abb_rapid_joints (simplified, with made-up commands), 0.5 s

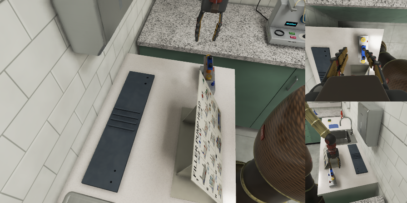R joints 32 15 29 92 0 43 48, 513 -299 250, 0 0 -100, -98 -18 0, 60. Torso joints 434. Base. Camera 480 479 779, 21 -56 -81, -94 -33 -1
MoveAbsJ [31.8,15.2,29.4,91.7,-0.2,43.2,48.0], v10, fine, tool0;
g_MoveTo 60.3;
Set_torso [433.8];
Set_base [0.0,0.0,0.0];

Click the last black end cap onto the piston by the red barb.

MoveAbsJ [31.8,16.4,28.9,90.4,0.5,44.3,47.6], v20, fine, tool0;
g_MoveTo 60.0;
